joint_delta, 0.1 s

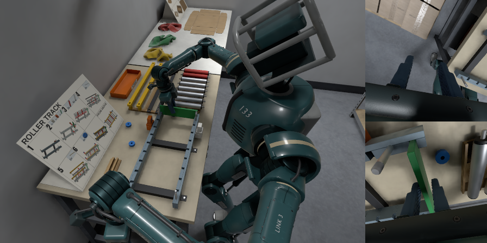R joints 72 67 -79 114 -86 96 59, 350 -295 83, -26 5 -97, -22 -98 0, 20. L joints 110 64 -97 99 100 -99 35, 448 344 231, 0 0 -100, 0 -100 0, 45. Torso joints 383. Base. Camera 311 566 843, -1 -71 -70, -100 1 0

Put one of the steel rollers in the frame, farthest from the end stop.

R512500509503514517505500 B500500500
